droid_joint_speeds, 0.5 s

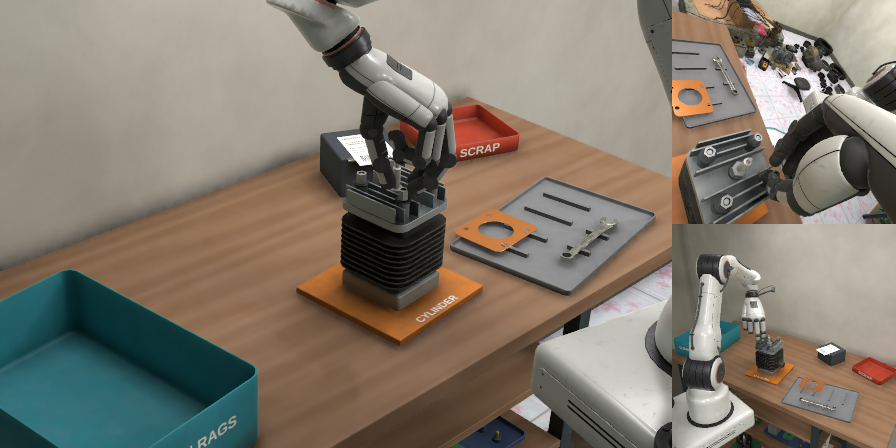R joints -35 22 92 -56 125 117, 462 204 218, 1 1 -100, -55 -83 -1, 14, tips 21 49 177, 34 84 178, 9 84 178, -14 57 94, -30 55 85. Torso joints 508. Base. Camera -661 964 904, 75 -44 -49, -49 -87 2

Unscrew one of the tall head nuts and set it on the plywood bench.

[0.39, 0.09, -0.11, 0.79, 0.00, 1.21, 0.94, 0.000, 0.012, 0.000, 0.000, -0.011, 0.000, 0.000, -0.010, 0.001, 0.000, 0.000, 0.000, 0.000, 0.000, 0.000, 0.000, 0.000, 0.000, 0.000]
